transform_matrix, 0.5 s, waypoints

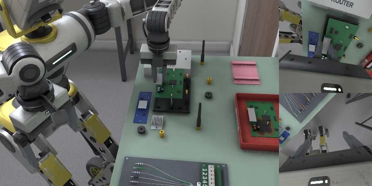R 301 -221 213, 0 0 -100, 0 -100 0, 110. L 294 222 76, 0 -1 -100, 90 44 0, 19. Base. Camera 733 -459 725, -46 60 -66, 82 56 -7
right matrix: 1.000 -0.001 0.000 0.301 -0.001 -1.000 0.001 -0.221 0.000 -0.001 -1.000 0.213; gripper: 0.110
left matrix: -0.436 0.900 0.002 0.294 0.900 0.436 -0.008 0.222 -0.008 -0.001 -1.000 0.076; gripper: 0.019
base: 0.000 0.000 0.000

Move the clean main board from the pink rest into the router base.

right matrix: 1.000 -0.001 0.000 0.300 -0.001 -1.000 0.001 -0.222 0.000 -0.001 -1.000 0.213
left matrix: -0.436 0.900 0.003 0.293 0.900 0.436 -0.002 0.220 -0.003 0.002 -1.000 0.072; gripper: 0.009
